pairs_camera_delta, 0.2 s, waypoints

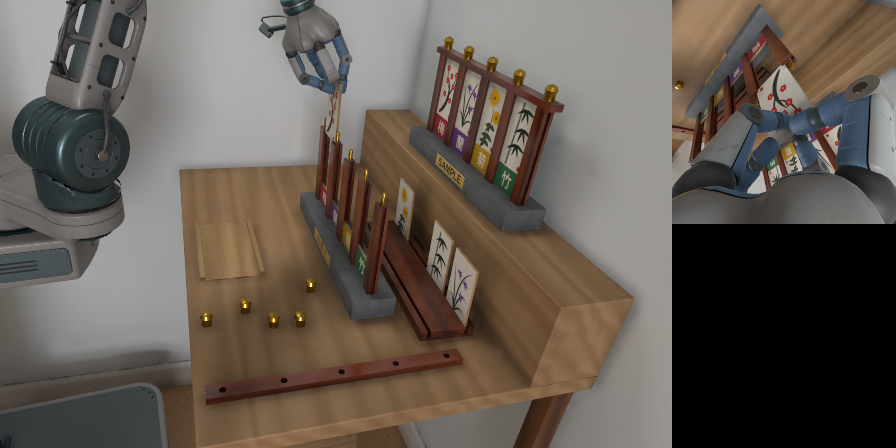R -11 -270 1024, 34 74 58, 90 -43 3, 0, tips 0 0 152, 21 0 125, 0 18 161, -21 0 125. Base. Camera 595, 9 -86 -50

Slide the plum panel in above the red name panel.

position x=-1 y=+11 z=+7 rotation rx=+0.2 ry=+0.7 rz=-0.1 grip=+1 thumb thumb_x=+0 thumb_y=+3 thumb_z=-2 index index_x=+0 index_y=+0 index_z=+0 middle middle_x=+0 middle_y=-7 middle_z=-3 ring ring_x=+0 ring_y=+0 ring_z=+0 | base forward=+0 left=+0 turn_left=+0.0
